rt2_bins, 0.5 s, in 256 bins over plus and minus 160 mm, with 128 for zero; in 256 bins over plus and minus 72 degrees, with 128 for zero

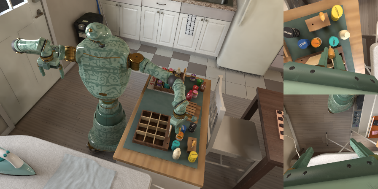R 331 -245 337, 0 0 -100, 0 100 0, 110. L 506 558 175, 12 14 -98, 79 -62 1, 17. Base. Camera 1227 354 1149, -71 -3 -70, -11 99 6

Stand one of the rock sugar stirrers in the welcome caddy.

0 128 128 128 128 128 128 0 138 94 96 127 128 128 225 128 128 128
